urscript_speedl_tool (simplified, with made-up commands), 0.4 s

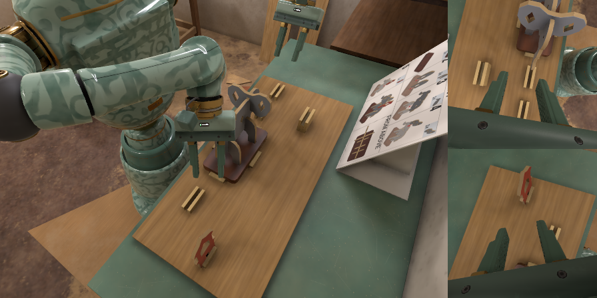R -55 467 288, -2 86 -51, -100 -1 2, 40. L 147 441 634, -26 87 -43, -85 1 53, 40. Camera 681, -4 81 59, 100 5 0

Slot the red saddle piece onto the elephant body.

right: speedl(in_tool([0.132, 0.025, 0.125, -0.36, 0.01, 0.59]), a=5)
right: rq_move(163)
left: speedl(in_tool([0.000, 0.000, 0.000, 0.00, 0.00, 0.00]), a=5)
left: rq_move(163)
